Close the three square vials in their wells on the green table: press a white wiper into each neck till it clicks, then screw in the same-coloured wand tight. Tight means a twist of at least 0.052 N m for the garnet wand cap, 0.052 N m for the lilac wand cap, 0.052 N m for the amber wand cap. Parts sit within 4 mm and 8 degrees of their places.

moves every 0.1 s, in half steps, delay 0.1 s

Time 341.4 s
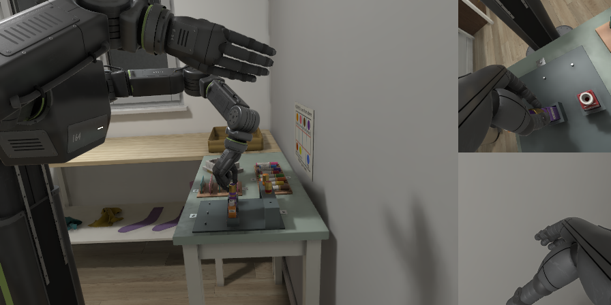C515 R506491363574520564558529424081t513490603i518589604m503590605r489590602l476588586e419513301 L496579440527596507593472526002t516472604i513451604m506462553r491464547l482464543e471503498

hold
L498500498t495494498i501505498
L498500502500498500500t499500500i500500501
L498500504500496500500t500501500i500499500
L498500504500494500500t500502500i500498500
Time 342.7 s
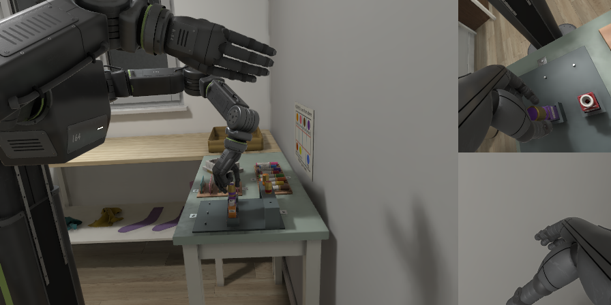C515 R506491362574520564558529424081t513490603i518589604m503590605r489590602l476588586e419513301 L496579440527596509591472530017t513482604i513440605m506464559r492466553l482467547e471502499

L500498496500494500500l500500502
L500498498500492500500
L498498500500492500500r500500502
L498498502500492500500l501500501
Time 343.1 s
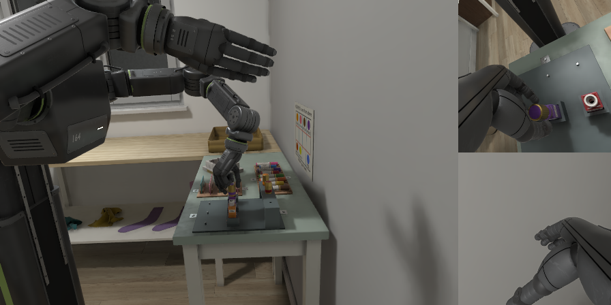C515 R506491362574520564558529424081t513490603i518589604m503590605r489590602l476588586e419513301 L496579439526596510590472533018t513482604i513440605m506463562r492466554l481467548e471503498

hold
hold
Ll500500501
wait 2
Lt500495500i500505500
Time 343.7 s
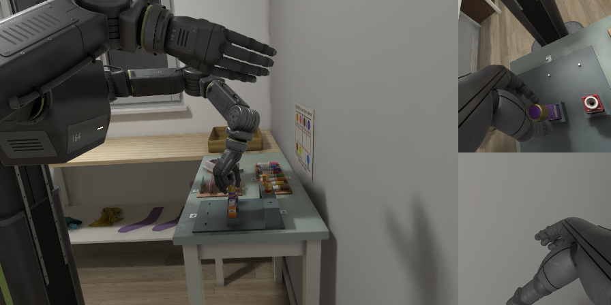C515 R506491362574520564558529424081t513490603i518589604m503590605r489590602l476588586e419513301 L496579439526596511589472536018t513482604i513440605m506463562r492466556l482467550e471503498

L498498502500502500500
Li500505500
L498500502500504500500t500496500i500505500
L498500502498504500500t499496500i500505500
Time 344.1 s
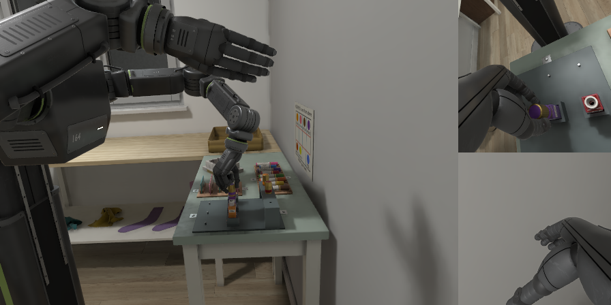C515 R506491362574520564558529424081t513490603i518589604m503590605r489590602l476588586e419513301 L496579439526596511589472535011t513478604i513445605m506463562r492466556l482467550e471503498

L498500502498508500500t499500500i500501500
L498500502500522500500t500495498i501506498r500500499l501500499e503494486
L498500504500540500500t501489497i502511496m500500497r500500497l500500498e505480474
L498498504500554500500t502485495i502514495l501500498
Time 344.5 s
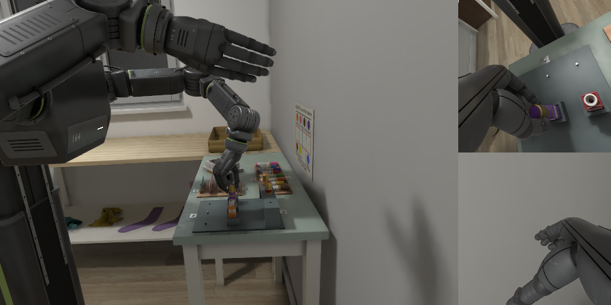C515 R506491362574520564558529424081t513490603i518589604m503590605r489590602l476588586e419513301 L496579439527596508592472529010t513477604i513447605m506463562r492466555l482467550e471503498

L498498504500560500500l501500498e506474466
L498498504500558500500t500485496i502514496m500500497r500500498l501500498
L498498504500554500500t498488497i502512496r500500498e504480472
L498498504500546500500t497487496i502513495m500500497r500500498l500500498e503484474
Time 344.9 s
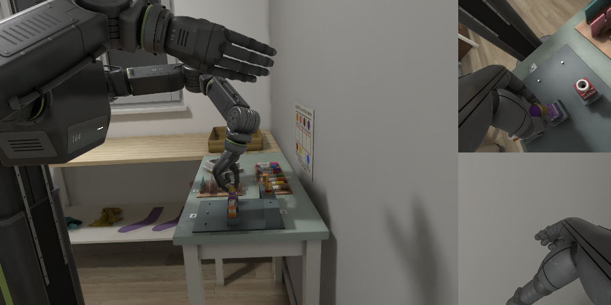C515 R506491362574520564558529424081t513490603i518589604m503590605r489590602l476588586e419513301 L496579439528596501596472503008t516476604i513447605m506463559r492466553l483467547e472499493

L498498504500538500500t496486496i503514495m500500497r500500498l500500498e501480478
Lt495486496r500500498
Lm500500498r500500498l500500498
hold
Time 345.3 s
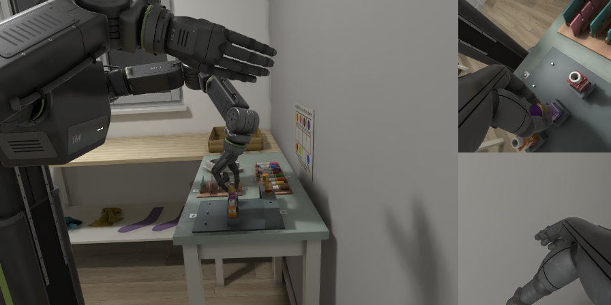C515 R506491362574520564558529424081t513490603i518589604m503590605r489590602l476588586e420513301 L496579439527596494594472481008t518475604i513447605m506463555r492466550l482467545e472496490

Lt493487495m500499498r500499498l500499499
L498500502500502498500
hold
hold
hold
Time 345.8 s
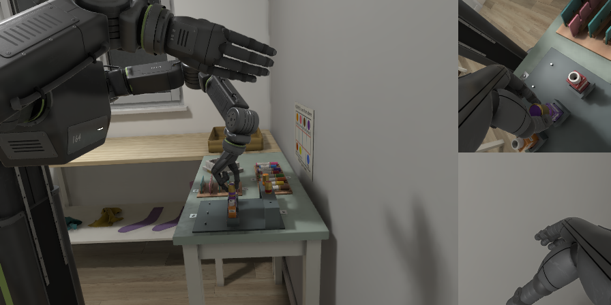C515 R506491362574520564558529424081t513490603i518589604m503590605r489590602l476588586e420513301 L496579439527596494594472480008t517475604i513447605m506462553r492466548l482466544e472496490

L498498502500500500500t496493498i501507498
L498498502500498500500t501500500i499500500
Lt501501500i500499500
L498496500500494500500t501502500i500498500
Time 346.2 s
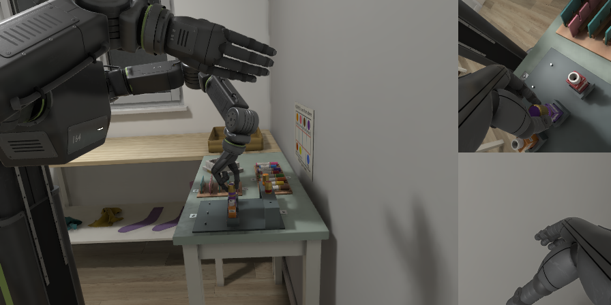C515 R506491362574520564558529424081t513490603i518589604m503590605r489590602l476588586e420513301 L496579439528596494594472480009t516476604i514447605m506462553r492465548l482466544e472496490

L498478500500482500500t500502500i501498500e498484502
L502456500502464500500t499503500i500497500
L518440499502428498500t498506500i500494500m500501504r500500502l500501502
L538436496504392496500t497505500i499494500m500502506r500499504l501502502e493470512
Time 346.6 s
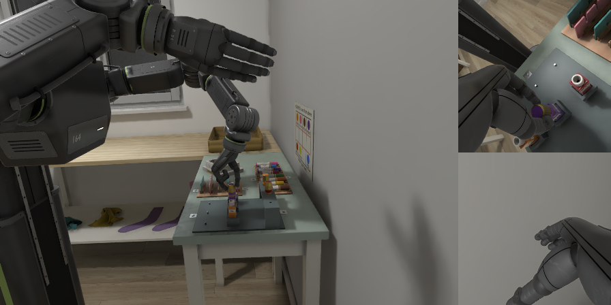C515 R506491362574520564558529424081t513490603i518589604m503590605r489590602l476588586e419513301 L496577439528596497595472488013t517478604i514444605m506462553r492465548l482466544e472494490

L566452496504366496500t496503500m500502506r500501505l500501504e496482504
L590470495504354496500m499500505r500501503
L605486494504350496500t498501500m499500504r500500502l500500502
L608498496504350494500r500500502l500500501e509534484
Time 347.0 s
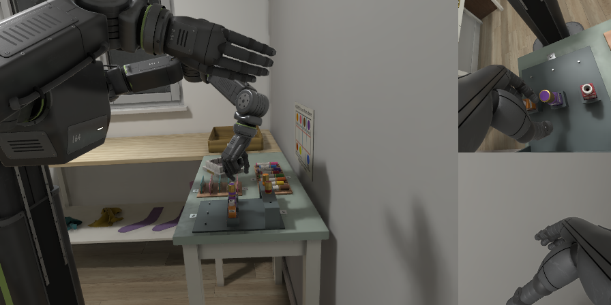C515 R506491362574520564558529424081t513490603i518589604m503590605r489590602l476588586e419513301 L503569439526595514588470538019t514483604i513439605m506464558r492466552l482467547e471490492

L596520497504358492500m500500502l500500501e509540484
L576542500505374490500l500500501
L548558501502412492500r500500501l500500501
L524560501500450494500l500500501
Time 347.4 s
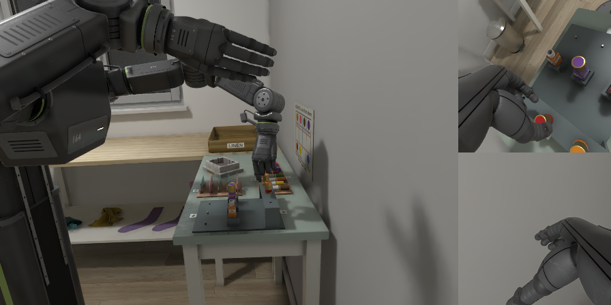C515 R506491362574520564558529424081t513490603i518589604m503590605r489590602l476588586e419513301 L520570439507594533526467591020t513483604i513438605m505464562r492466554l482467548e472495489

L508544500
L500526502500494498500l501500501
hold
hold
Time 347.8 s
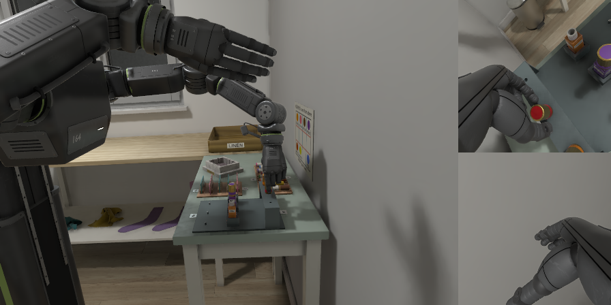C515 R506491362574520564558529424081t513490603i518589604m503590605r489590602l476588586e419513301 L523578438502594534505466594020t513483604i513438605m505464562r492466555l482467549e473500488

hold
hold
Lt500496500i500505500
hold
Lt500496500i500505500
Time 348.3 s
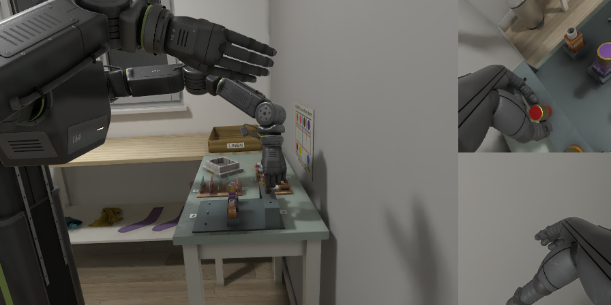C515 R506491362574520564558529424081t513490603i518589604m503590605r489590602l476588586e419513301 L523578438502594534505466594018t513482604i513440605m505464562r492466555l483467550e473500488

Lt500497500i500505500
Lt500497500i500505500
Lt500497500i500505500
Lt499497500i500506500
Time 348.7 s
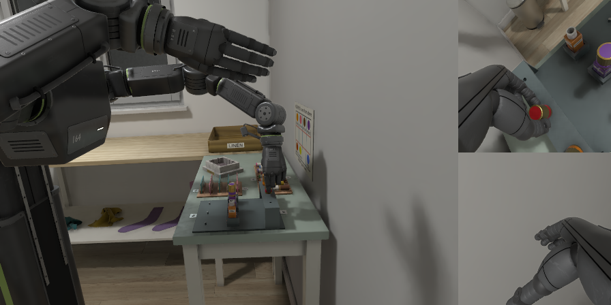C515 R506491362574520564558529424081t513490603i518589604m503590605r489590602l476588586e419513301 L523578438502594534505466594012t513478604i513445606m505464562r492466555l483467550e473500488

Lt500498500i500504499
Lt500494499i501507498m500500498r500500498l500500498
Lm500500497
Lt501491498i502508498r500500497l500500498
Li501508498m500500497l500500498
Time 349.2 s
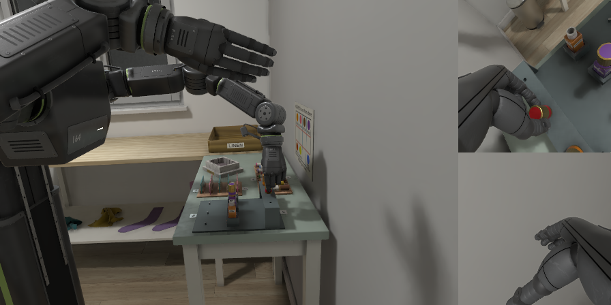C515 R506491362574520564558529424081t513490603i518589604m503590605r489590602l476588586e419513301 L523578438502594534505466594010t513478605i513447606m505464561r492466554l482467548e473500488

Lm500500497r500500498
Li501509497r500500498l500500498
Lm500500497r499500498
Lr499500498l500499498
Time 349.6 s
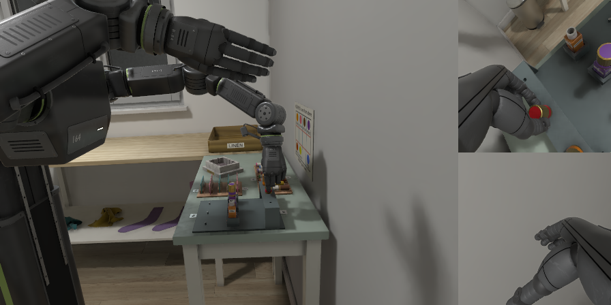C515 R506491362574520564558529424081t513490603i518589604m503590605r489590602l476588586e419513301 L523578438502594534505466594009t513477604i513447606m505464557r492466551l482467546e473500488

Lr500499498
hold
L498498504i501509498m500499499r500499499l500499499
hold
hold
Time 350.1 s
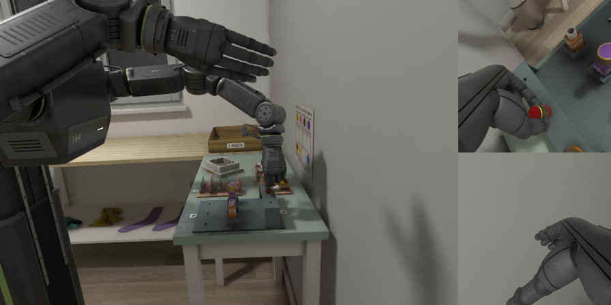C515 R506491362574520564558529424081t513490603i518589604m503590605r489590602l476588586e419513301 L523578438502594534505466594010t513477604i513447606m505463555r492465549l482466544e473500488

L498482504
L498464504500496500500
L500436504500474498500
L500418504500446498500
